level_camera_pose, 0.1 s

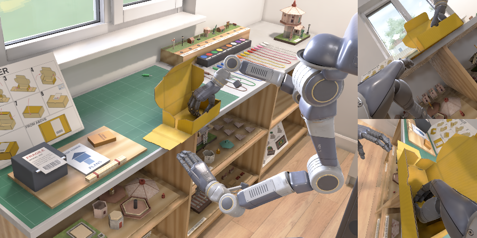R 145 799 1422, -2 100 1, -92 -2 -38, 7, tips 17 41 119, 21 59 121, 4 67 122, -12 78 121, -28 81 109. L 96 899 1161, -48 60 64, 36 80 -48, 96, tips 15 29 113, 21 -122 113, 4 -123 114, -13 -124 111, -29 -119 90. Base. Camera 1572, 3 50 86, 100 -6 0
R536700605498600501408498462007t500500500i500500500m500500500r500500500l500500500 L524725540452560564536580452096t500500500i500500500m500500500r500500500l500500500 B500500500

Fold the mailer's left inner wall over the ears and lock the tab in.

R537703605500600500408500462057t498472506i501531505m499519505r500501500 L518726545452558565535581453096
